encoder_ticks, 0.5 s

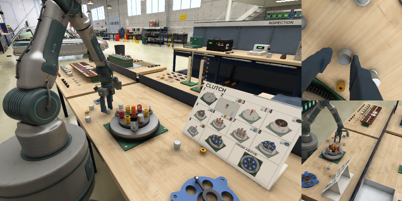R joints -53 28 125 0 27 94, 292 343 32, 0 0 -100, 66 75 0, 45. Torso joints 129. Base. Camera 269 -588 494, 28 86 -42, 95 -31 -1
1449,2362,3473,2049,2354,3119,45,129,0,0,2048

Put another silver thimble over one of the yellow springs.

1448,2378,3476,2049,2336,3119,45,129,0,0,2048
